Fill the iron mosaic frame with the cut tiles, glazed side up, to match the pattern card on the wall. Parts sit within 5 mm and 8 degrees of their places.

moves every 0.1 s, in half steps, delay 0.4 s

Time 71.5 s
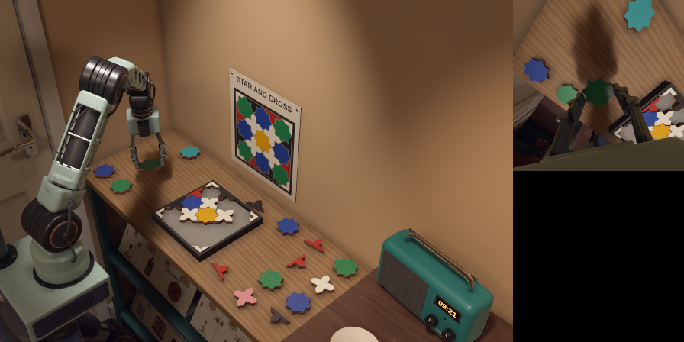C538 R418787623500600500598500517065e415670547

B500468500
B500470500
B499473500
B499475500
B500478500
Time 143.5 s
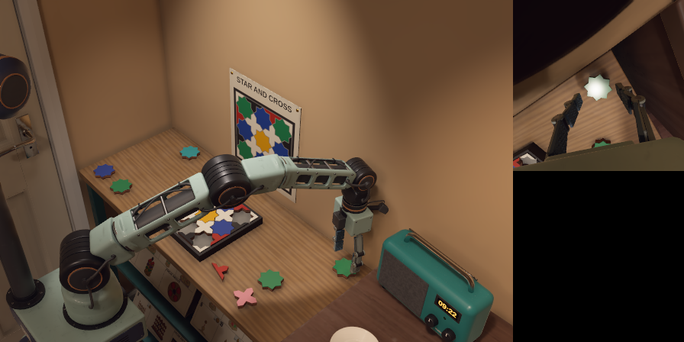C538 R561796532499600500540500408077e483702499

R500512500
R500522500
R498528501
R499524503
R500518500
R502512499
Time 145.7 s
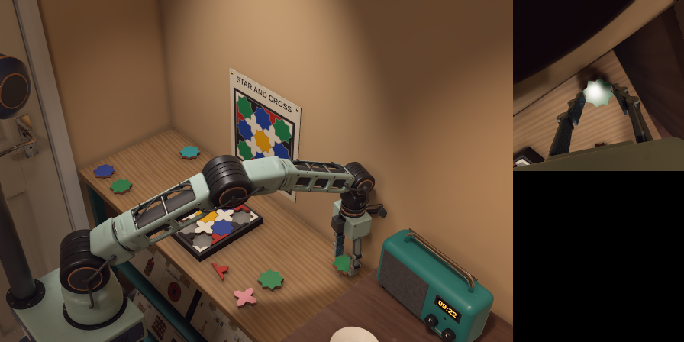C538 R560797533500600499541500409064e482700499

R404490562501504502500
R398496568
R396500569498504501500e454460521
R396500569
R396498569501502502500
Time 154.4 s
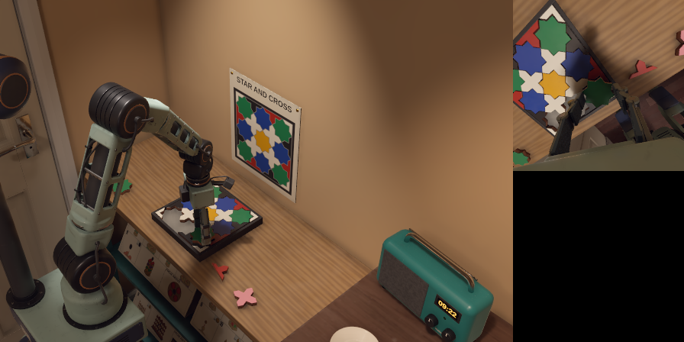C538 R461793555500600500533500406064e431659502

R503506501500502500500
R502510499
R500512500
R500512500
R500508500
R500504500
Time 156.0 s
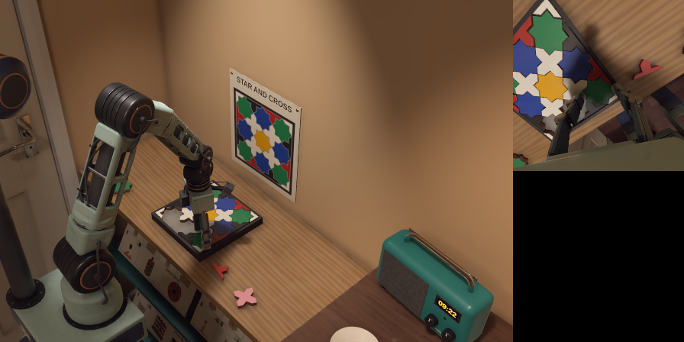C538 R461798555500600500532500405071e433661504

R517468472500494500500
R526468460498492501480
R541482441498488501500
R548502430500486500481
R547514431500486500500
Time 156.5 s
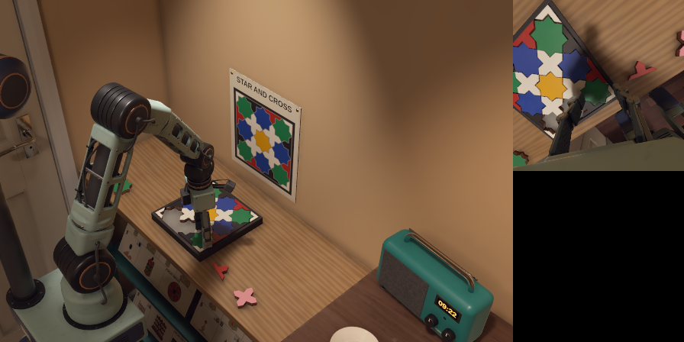C538 R463793552500600500534500406058e431659500

R541518441499488498500e521504479
R530520456497492499500
R519516472
R510512485499498498500
R505508493
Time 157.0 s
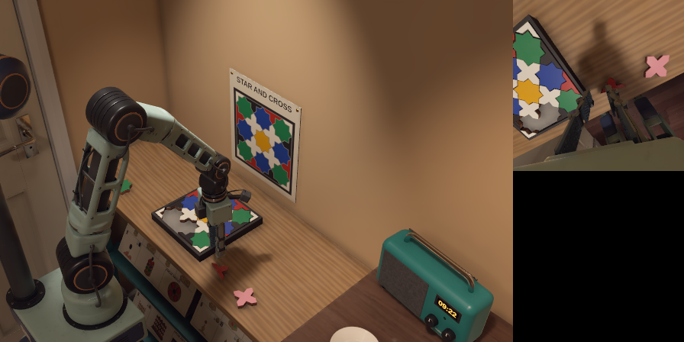C538 R475793535500600500545500411033e433658493

R502504499500500500500
hold
R500500500
hold
R500502500
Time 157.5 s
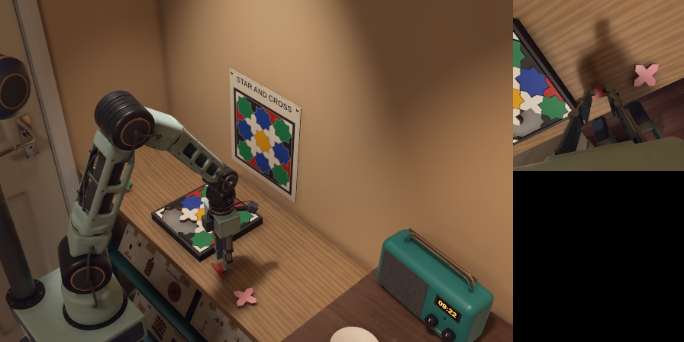C538 R478796531500600500547500412033e435659492

R500512500
R500522500
R501528502
R500526500
R500518500
R500512500
hold
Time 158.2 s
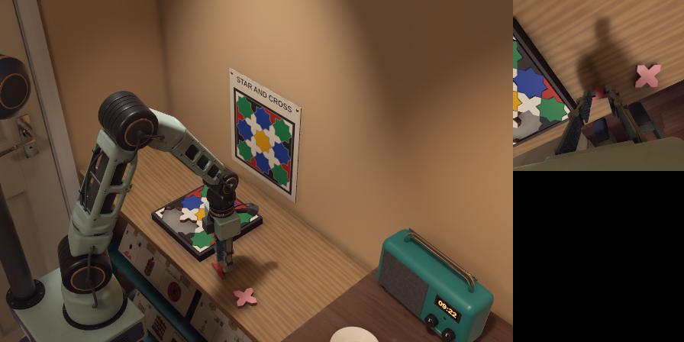C538 R478799531500600500547500412033e439660494

R500502500500500500477
hold
hold
hold
R500498500
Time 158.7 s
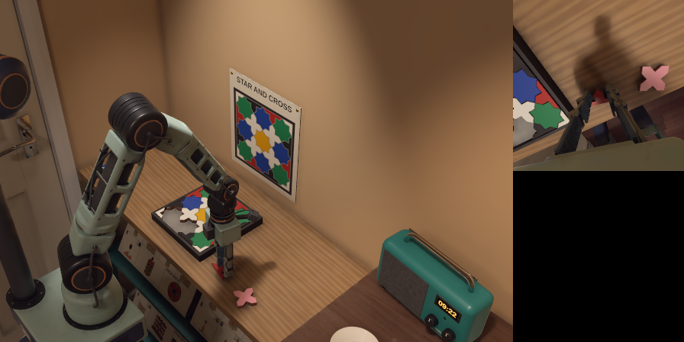C538 R478803531500600500547500412033e441661495

R500488500
R498474501
R496464505
R490458510500498500500
R479460523500496500500
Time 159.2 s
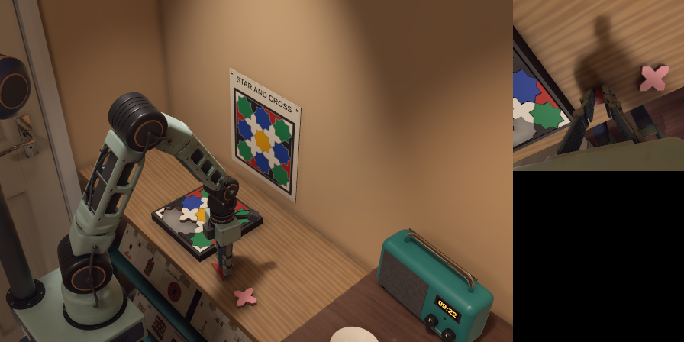C538 R478803531500600500547500412019e440661494

R465464540500494500500
R449474557498490501500
R438482570498488501500
R431490581500486500500
R423496588503484501500
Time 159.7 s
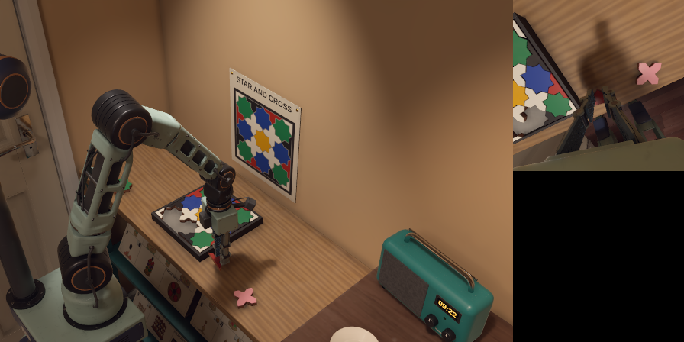C538 R475794534500600500548500412019e433658492

R423502588503484501500
R427504583501486502500
R434508575501488502500
R448514558501492502500
R464518543503494501500
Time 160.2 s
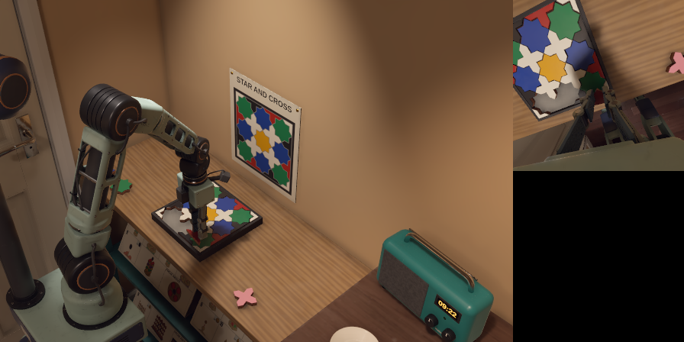C538 R456789556501600499560499420019e428658500

R477518529
R487512514
R494508506
hold
hold
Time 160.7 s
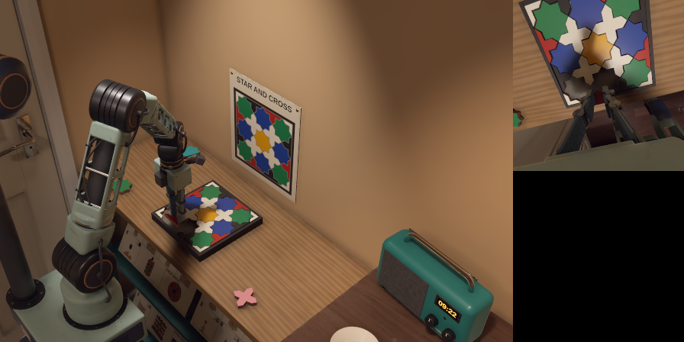C538 R441793573500600499567499425019e429662511

hold
R500504500
R501510502
R501514502
R500516500
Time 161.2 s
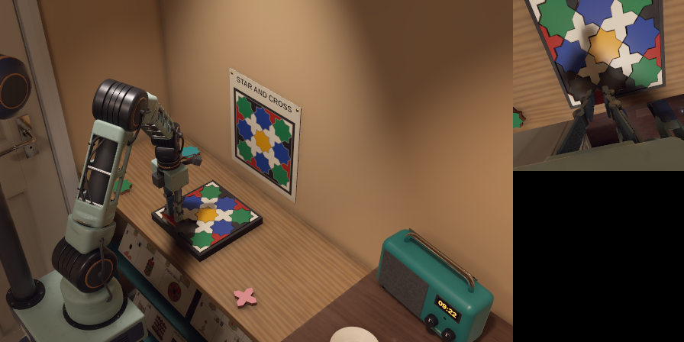C538 R440794574500600500566500425019e430662511

R499516498
R500514500
R500510500
R500506500
hold
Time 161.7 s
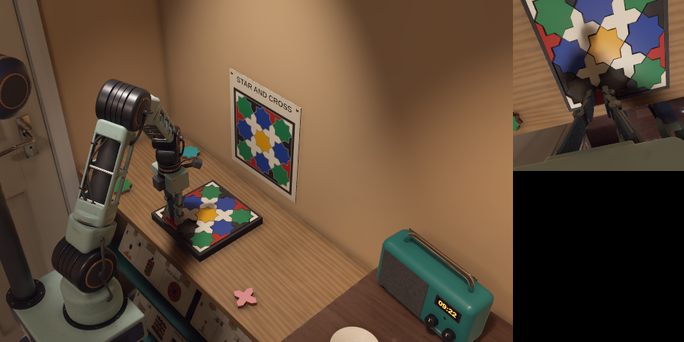C538 R440798574500600500567500425019e431663513

hold
hold
R500500500500498500510
R500500500500498500507
hold
hold
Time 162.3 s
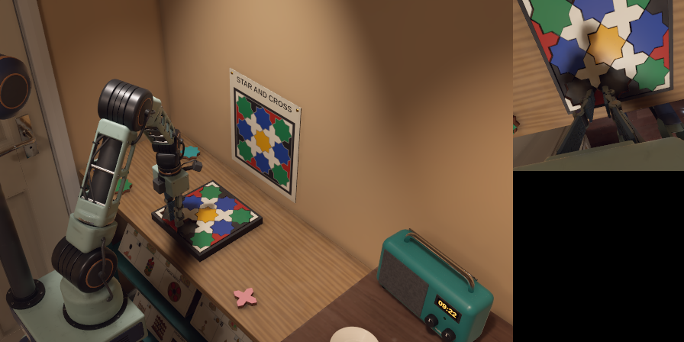C538 R440800574500600500566500425019e431664515

R500492500
R500480500
R496470502
R492462507
R484464516500502500508
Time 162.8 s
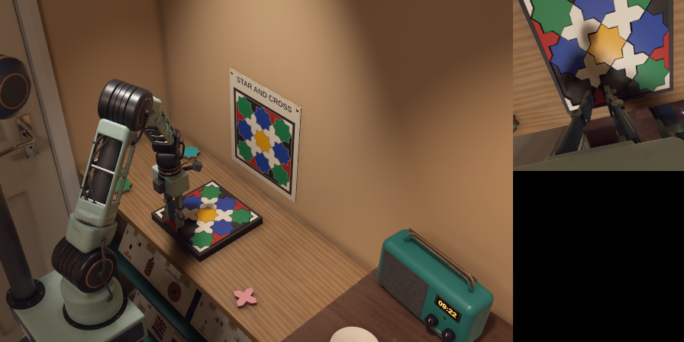C538 R440799574500600500567500426026e431664514

R472476527
R454488541498502501515
R440496556e497514536
R427500567500502500512e496520546
R421500573501504502500
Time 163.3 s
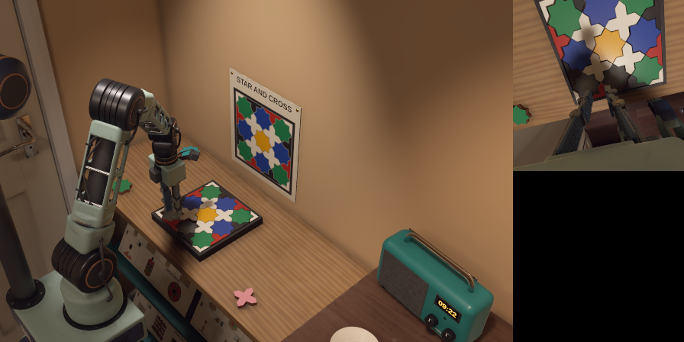C538 R437791577500600500566500425033e428662511

R415500579501504502511
R415500579
R415502579502504499511
R418508575
R429512566501502502512
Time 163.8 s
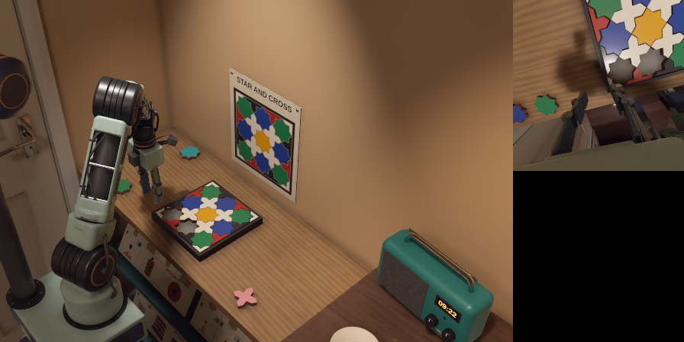C538 R417790596500600499564499423058e425668525

R440516556501502502500
R453516544503502501500
R468518529
R482514517
R491510509
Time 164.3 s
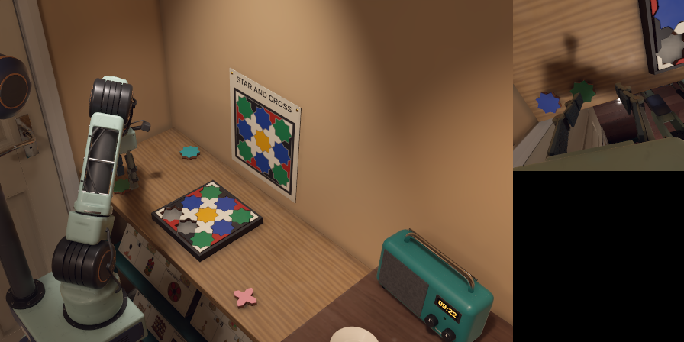C538 R397792614500600499562499422078e418677539

R496506505
hold
hold
hold
R500510500
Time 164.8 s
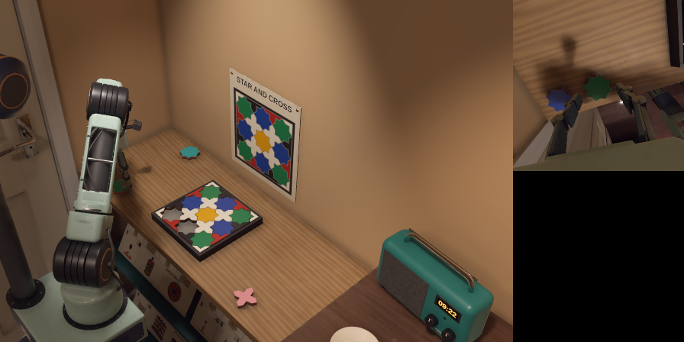C538 R390796619500600499562499421078e413683545

R500520500500502500500
R500526500
R501524502
R501518502
R502512499
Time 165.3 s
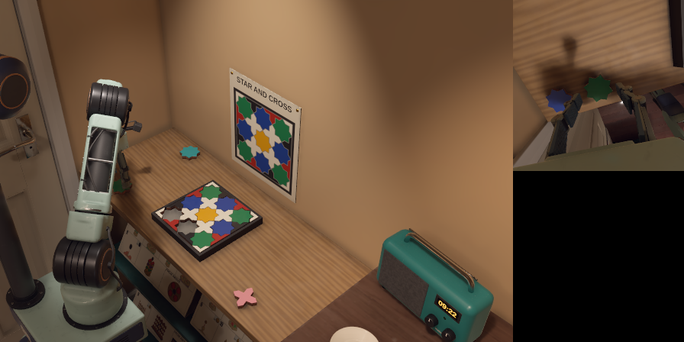C538 R390798620500600500561500421078e413684546

R502506499
R500502500500500500477
hold
R500500500
hold
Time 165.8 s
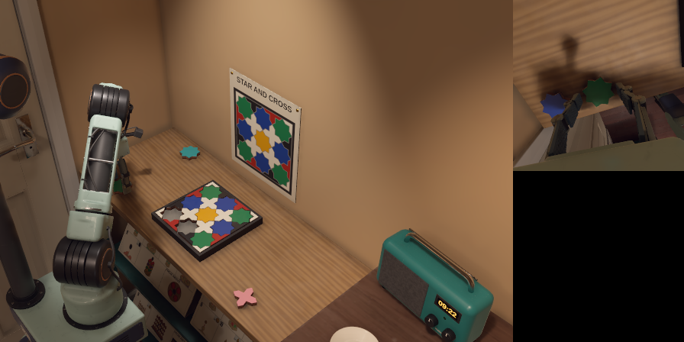C538 R391803620500600500561500421078e413686548

R500498500
R500488500
R502474499
R506462494
R512458489500498500500
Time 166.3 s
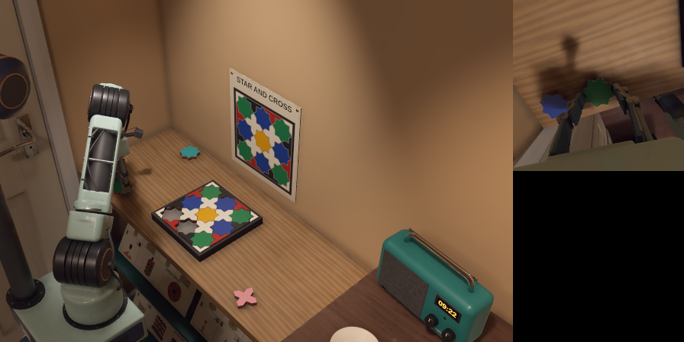C538 R391803620500600500561500421064e413686548

R527460478500492500500
R541464466500486500500
R560470451498482501500e540464453
R576480440497478499500e546462447
R588490431499474498500e543462442
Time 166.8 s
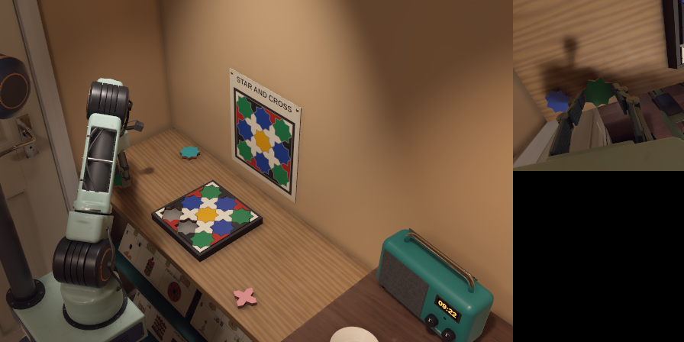C538 R393794618500600500562500422064e414682544

R591498425500470500500
R593500424498470501500
R588502428497474499500
R577510437497478499500
R563516449497482499500
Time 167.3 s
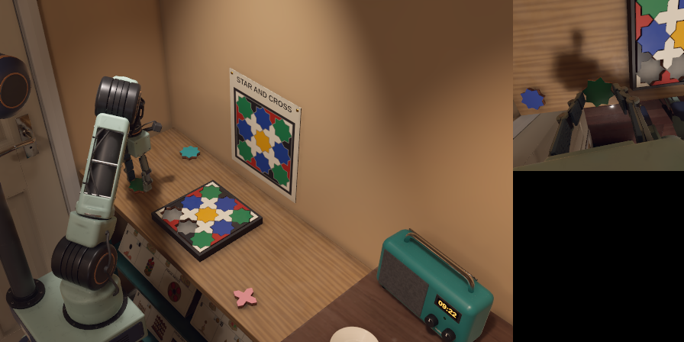C538 R412789603500600501577500436064e424671531

R547518465499488498500
R529516477499494498500
R516512487
R506508494
R502504499
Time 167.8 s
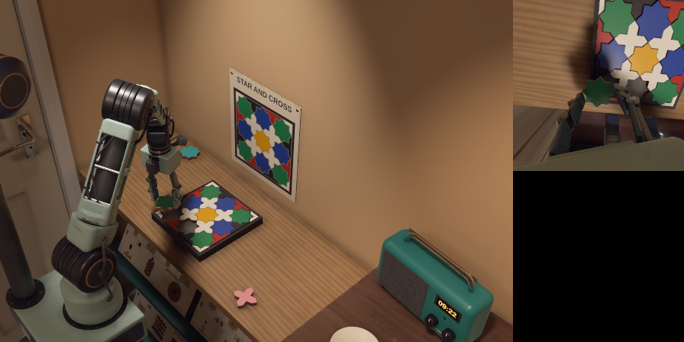C538 R433791586499600500589501455064e432665517

hold
hold
hold
R500502500
R499506498
R499512498500502500500
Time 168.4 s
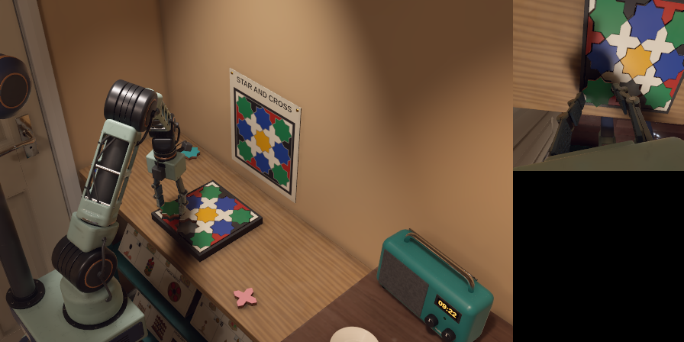C538 R436794583500600499590500456064e434666516

R500514500
R502512499
R502510499
R500506500
R498504501
hold
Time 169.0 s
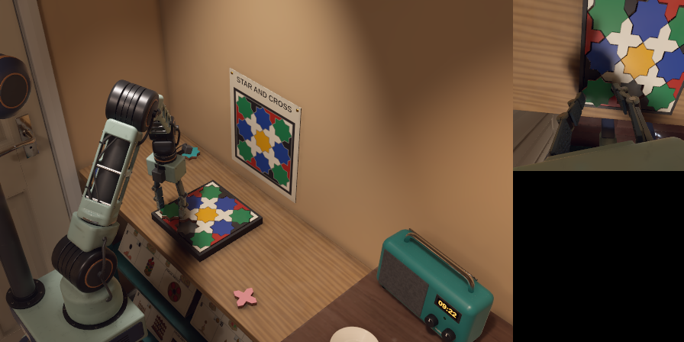C538 R436797583500600499589500455064e434667518

hold
hold
R501500502500500500510
R501500502500500500506
hold
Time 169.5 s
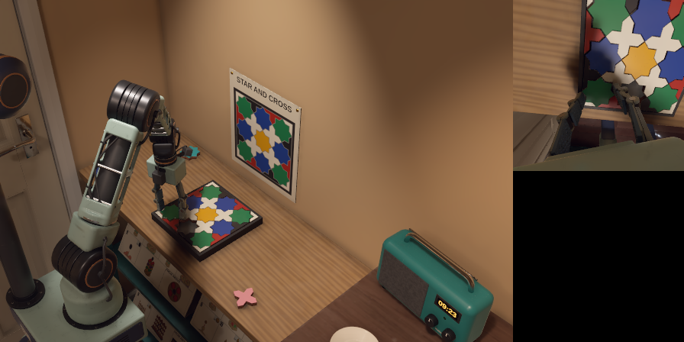C538 R436798583500600499589500455064e435667518

hold
R496492502
R491480505
R481470515
R470464528500498500500
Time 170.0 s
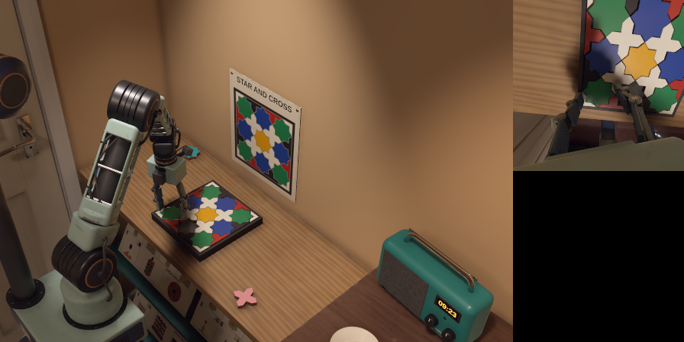C538 R436798583500600499589500455071e435667518

R453472544500496500503
R435486556
R422496570500496500500
R414500577500496500500
R414500579500496500500e479540562
